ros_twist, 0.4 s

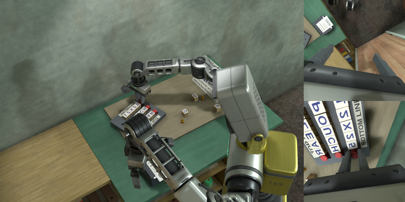R 559 -385 67, 0 0 -100, 89 -45 0, 19. L 371 233 448, 0 0 -100, 0 100 0, 110. Base. Camera 160 836 1453, 18 -65 -74, -97 -23 -4

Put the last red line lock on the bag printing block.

right_twist: {linear: {x: 0.002, y: 0.002, z: -0.032}, angular: {x: 0.00, y: 0.00, z: 0.00}}
right_gripper: {position: 0.000}
left_twist: {linear: {x: 0.000, y: 0.000, z: 0.000}, angular: {x: 0.00, y: 0.00, z: 0.00}}
left_gripper: {position: 0.110}
cmd_vel: {linear: {x: 0.000, y: 0.000}, angular: {z: 0.000}}
